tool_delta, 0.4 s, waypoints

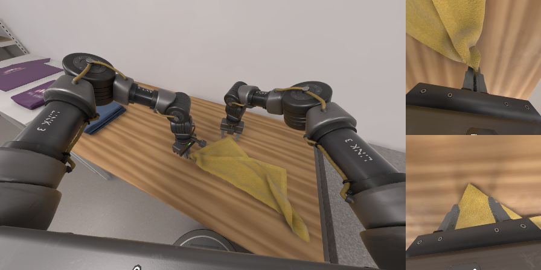R 148 574 497, 1 100 3, 96 0 -28, 66. L -78 559 369, 0 100 0, -59 0 -81, 3. Base. Head 5 48. Camera 738, 0 74 67, 100 0 0

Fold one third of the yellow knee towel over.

R500501507 L500500500500500500497 B500500500 E501500
